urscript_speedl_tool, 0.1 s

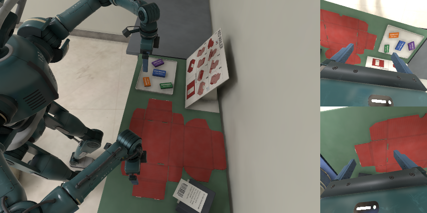R -29 750 277, 10 100 1, 0 -1 100, 110. L -9 566 684, 0 100 0, 10 0 100, 110. Base. Camera 867, 7 79 61, 100 -8 0

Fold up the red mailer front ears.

speedl(in_tool([0.036, 0.016, -0.013, 0.06, 0.26, 0.24]), a=5) # right
rq_move(0) # right
speedl(in_tool([0.000, 0.000, 0.000, 0.00, 0.00, 0.00]), a=5) # left
rq_move(0) # left
set_base([0.000, 0.000, 0.00])
